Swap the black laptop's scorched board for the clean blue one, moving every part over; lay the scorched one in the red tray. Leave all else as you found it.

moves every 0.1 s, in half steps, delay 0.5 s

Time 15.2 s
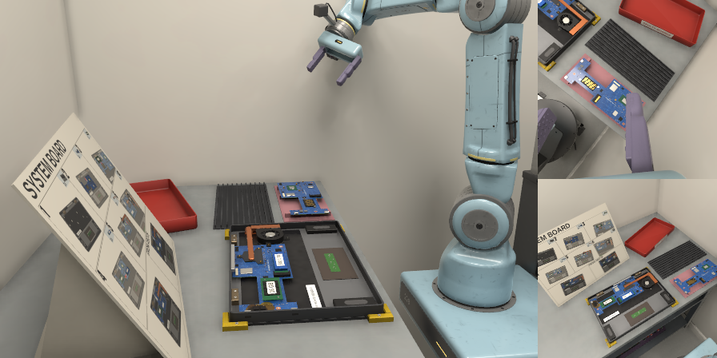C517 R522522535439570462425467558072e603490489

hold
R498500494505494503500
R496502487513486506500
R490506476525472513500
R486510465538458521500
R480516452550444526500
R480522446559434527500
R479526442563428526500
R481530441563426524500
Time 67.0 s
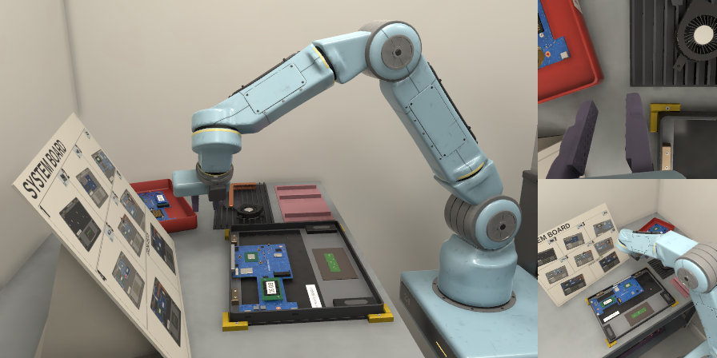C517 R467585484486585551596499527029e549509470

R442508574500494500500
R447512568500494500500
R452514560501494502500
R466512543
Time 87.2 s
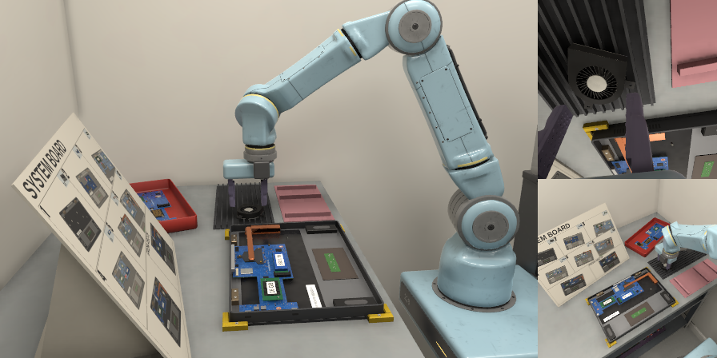C517 R493590496500600500600500509055e565499488

R498500501500500500487
hold
hold
hold
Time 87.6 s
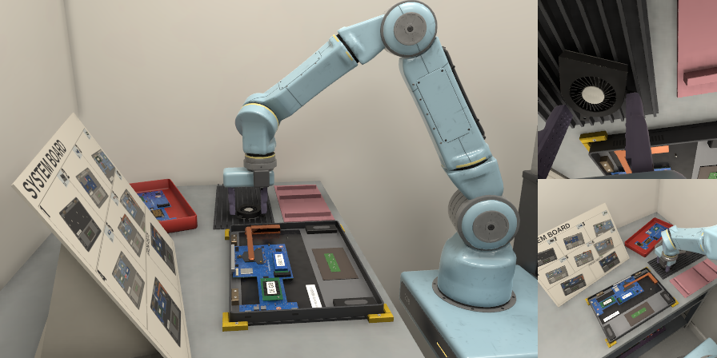C517 R492594496500600500600500509055e563500488

hold
hold
R500498500500500500490
R500494500
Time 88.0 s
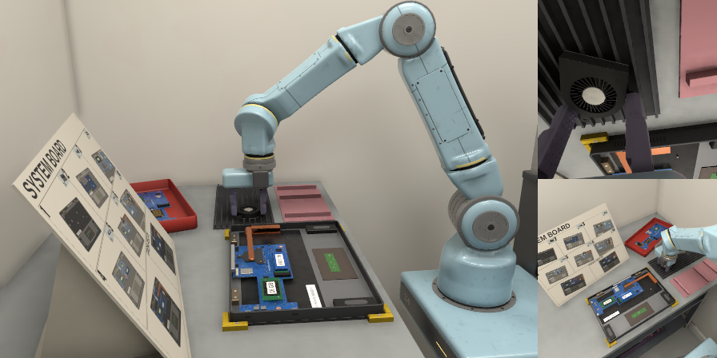C517 R492594496500600500600500509049e562500489

R500488500
R500480500
R500474500
R502472499
R502476499
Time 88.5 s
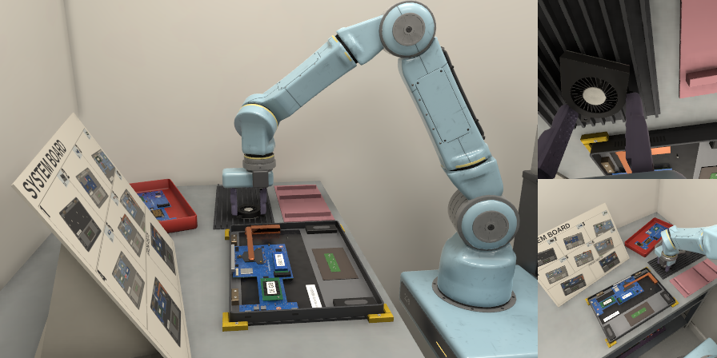C517 R492594496500600500600500509049e563500489

R500486500
hold
hold
hold
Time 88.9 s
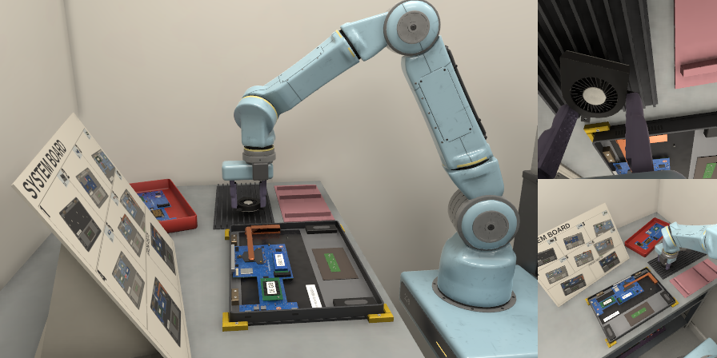C517 R492589496500600500600500509049e565499488

R503500491500496500500
R508498479500492500500
R515496461500484500500
R522494446500476500500
R527498436500470500500
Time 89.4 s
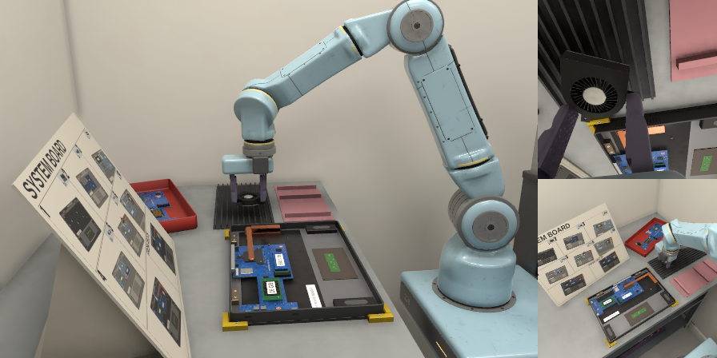C517 R492587496500600500600500509049e566498488

R528500432500468500500
R528504430499470498500
R528506430499470498500
R524508439500474500500
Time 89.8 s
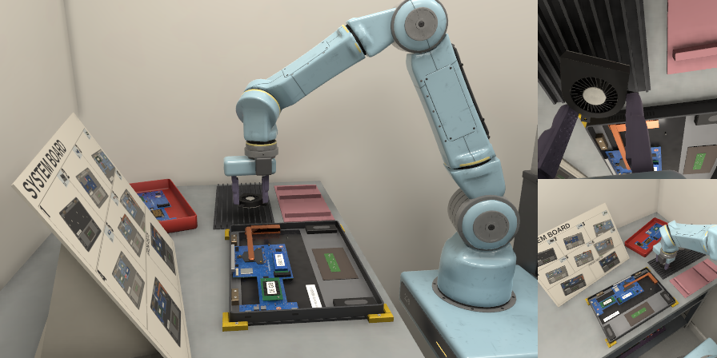C517 R494586492500600500599500515049e567497487

R522512451500478500500
R512518471500486500500
R504520486
hold
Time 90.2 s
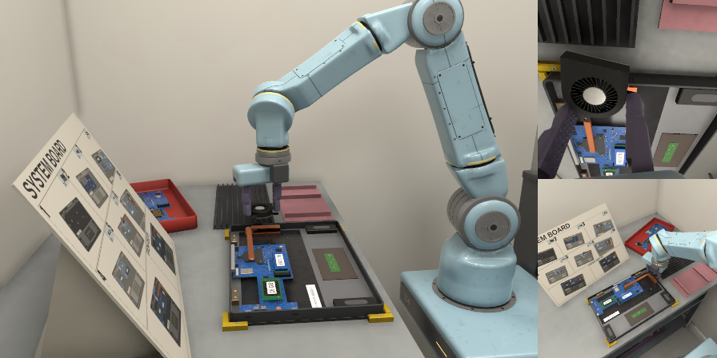C517 R501587475501600500592499540049e573495482

R500502500
hold
hold
R501508502
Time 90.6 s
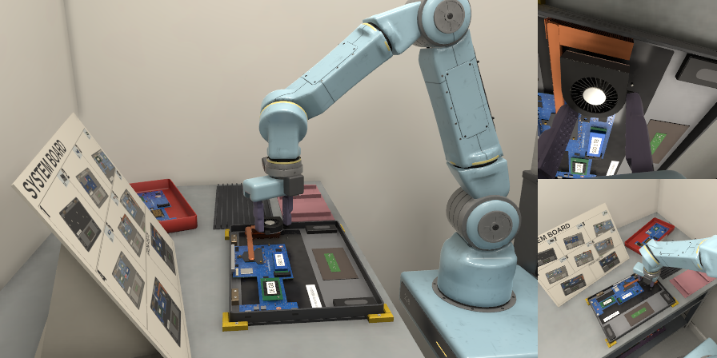C517 R504589466500600500585499553049e573495481

R501514502
R501516502
R501512502
R501508502
R500506500498500501500
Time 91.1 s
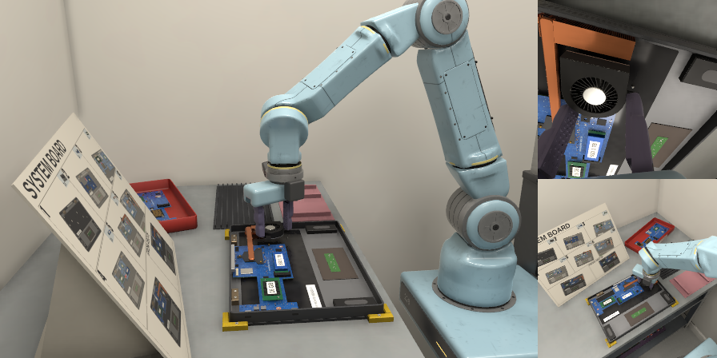C517 R504591466501600500585499553049e573495481

R500504500
hold
hold
R500502500500500500510
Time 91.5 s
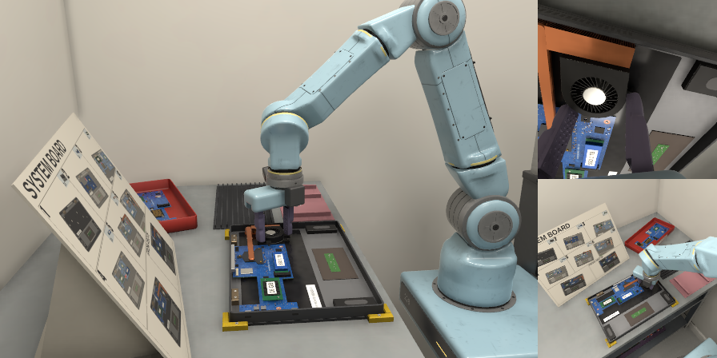C517 R505594466500600500585500553049e571496481

R500502500500500500506
hold
hold
hold
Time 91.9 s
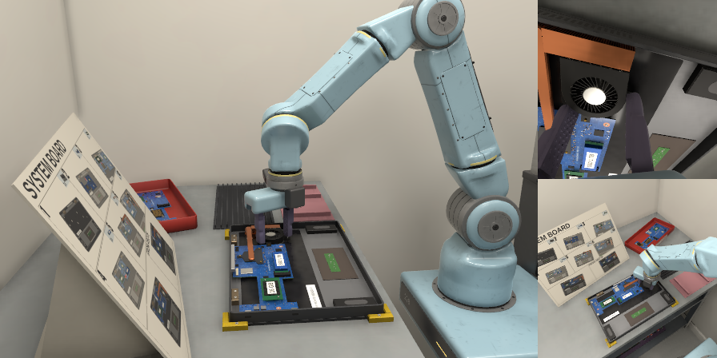C517 R505594466500600499585500553049e571496481

hold
R502492499
R503484501
R503468501
R503454501
R502440499499498509500
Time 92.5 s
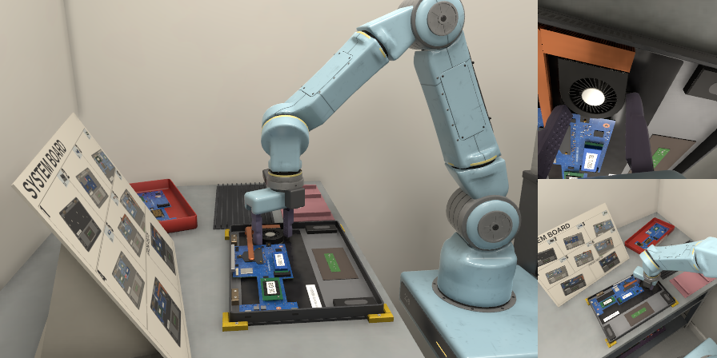C517 R505595466500600499585500553055e571496481

R504434499498500520500
R506440500496500527500
R507450502495500531517
R507456502494500533500
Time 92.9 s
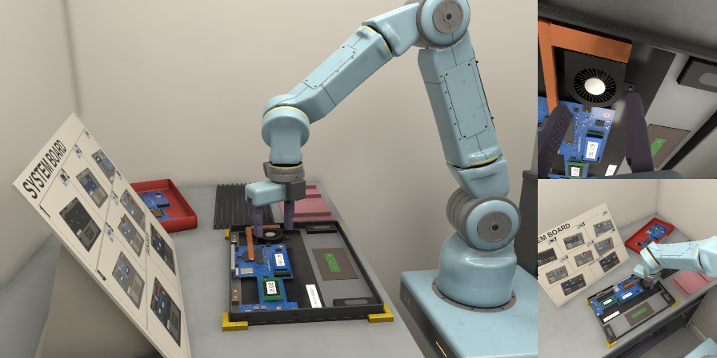C517 R505589466500600499585500553055e573495481

R506458500494500532500
R504466501496500527500
R504476501496500520500
R502486499497500511500
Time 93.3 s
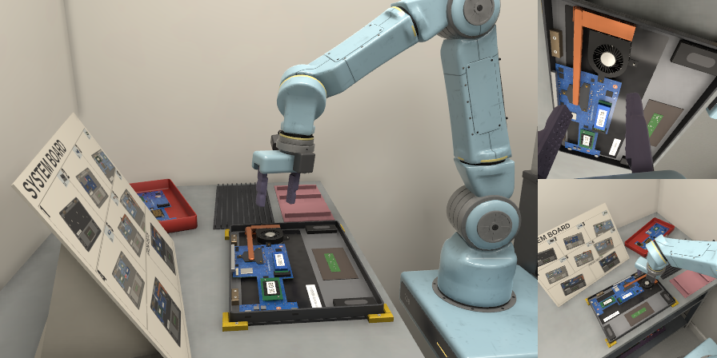C517 R506575466481598497583518553057e590491481

hold
hold
hold
hold
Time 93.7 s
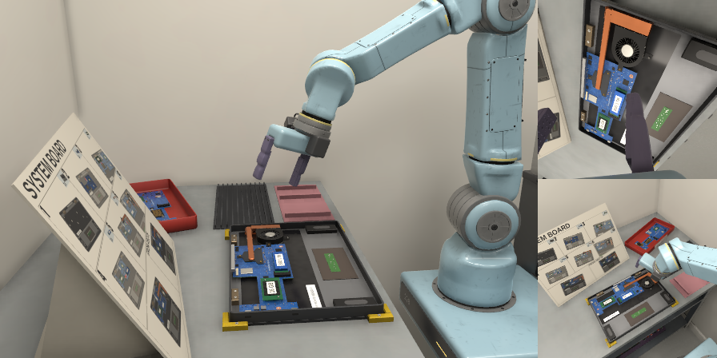C517 R507567466461592493577536552072e603490481

hold
hold
hold
hold
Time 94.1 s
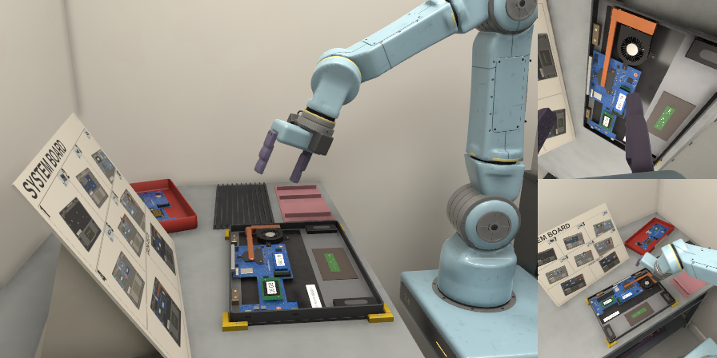C517 R507567466460591493577538552072e604490481

hold
hold
hold
hold
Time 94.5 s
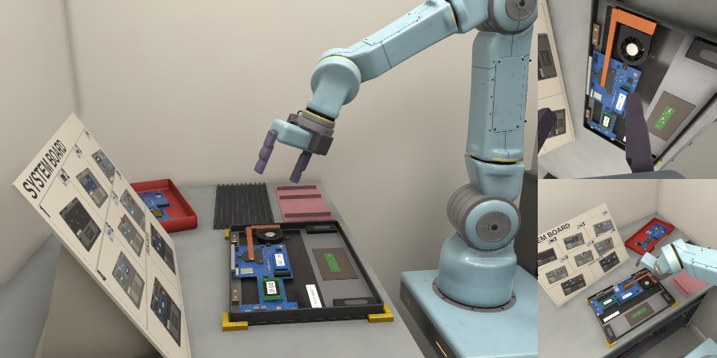C517 R507567466460591493577538552072e604490481

hold
hold
hold
hold
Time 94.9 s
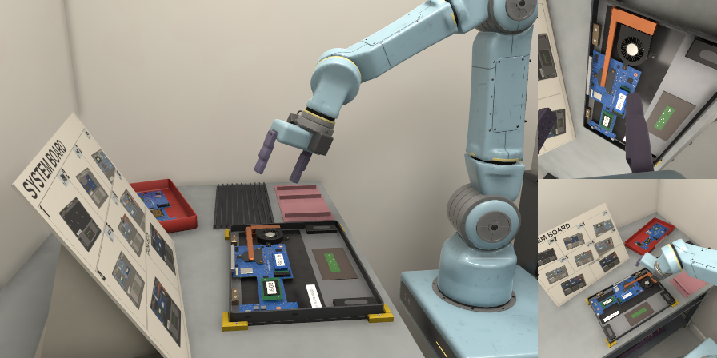C517 R507567466460591493577538552072e604490481

done
